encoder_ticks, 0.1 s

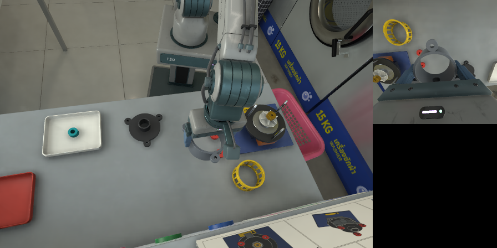R joints -12 30 -9 80 5 71 -13, 620 58 971, -1 1 -100, 27 -96 -1, 96. Torso joints 416. Camera 844 -38 1463, -46 7 -88, -6 99 11
1914,2391,1944,2955,2108,2856,1895,96,416

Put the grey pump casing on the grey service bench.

1965,2439,1942,2920,2115,2840,1844,86,416
